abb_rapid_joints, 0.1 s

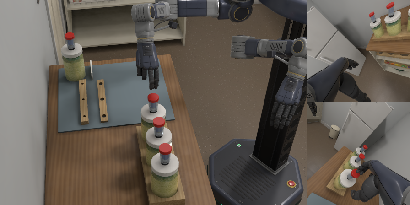R joints 31 94 -62 58 96 -83 -28, 615 -139 1141, 0 0 -100, 55 84 0, 55, tips 15 12 125, 24 81 126, 7 83 127, -10 40 66, -22 39 60. L joints -58 82 54 137 -79 -99 -51, 355 238 1083, 0 0 -100, -94 -34 0, 96, tips 15 12 123, 21 -106 124, 4 -106 125, -13 -107 122, -28 -104 102. Torso joints 582. Base. Camera 1418 802 2158, -48 -56 -67, -76 65 0
T_ROB_R: MoveAbsJ [30.5,94.3,-62.2,58.4,96.1,-83.0,-27.7], vmax, fine, tool0;
T_ROB_R: g_MoveTo 54.7;
T_ROB_R: Set_thumb [14.8,12.3,124.6];
T_ROB_R: Set_index [23.7,81.4,126.0];
T_ROB_R: Set_middle [6.9,82.6,126.8];
T_ROB_R: Set_ring [-9.8,39.9,66.5];
T_ROB_R: Set_little [-21.6,38.8,59.5];
T_ROB_L: MoveAbsJ [-58.4,81.7,54.4,136.9,-79.4,-98.9,-50.7], vmax, fine, tool0;
T_ROB_L: g_MoveTo 96.0;
T_ROB_L: Set_thumb [15.1,12.0,123.1];
T_ROB_L: Set_index [21.1,-105.7,124.2];
T_ROB_L: Set_middle [4.0,-106.2,125.3];
T_ROB_L: Set_ring [-12.5,-106.9,121.5];
T_ROB_L: Set_little [-28.1,-104.4,102.2];
Set_torso [582.5];
Set_base [0.0,0.0,0.0];

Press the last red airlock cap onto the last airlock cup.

T_ROB_R: MoveAbsJ [35.9,95.6,-59.2,62.6,98.1,-87.2,-26.8], vmax, fine, tool0;
T_ROB_R: g_MoveTo 53.8;
T_ROB_R: Set_thumb [15.0,12.0,124.5];
T_ROB_R: Set_index [23.6,80.8,125.0];
T_ROB_R: Set_middle [6.5,81.2,125.9];
T_ROB_R: Set_ring [-9.8,39.8,66.5];
T_ROB_R: Set_little [-20.6,38.9,59.5];
T_ROB_L: MoveAbsJ [-58.3,81.8,54.3,136.8,-79.5,-98.9,-50.7], vmax, fine, tool0;
